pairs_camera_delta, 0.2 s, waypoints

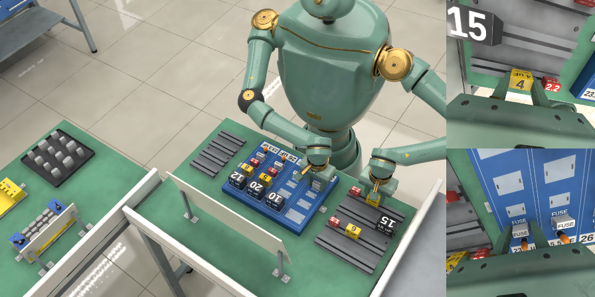R 326 128 1528, 13 63 77, -78 -41 47, 40. L 509 167 1471, 13 63 77, -78 -41 47, 41. Base. Camera 1333, -12 -63 -76

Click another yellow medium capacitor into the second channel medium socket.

R: position x=-9 y=-22 z=-18 rotation rx=+0.2 ry=+0.0 rz=-0.1 | L: position x=-4 y=-13 z=-15 rotation rx=-0.2 ry=-0.6 rz=+0.2 grip=-39 | base forward=+0 left=+0 turn_left=+0.0
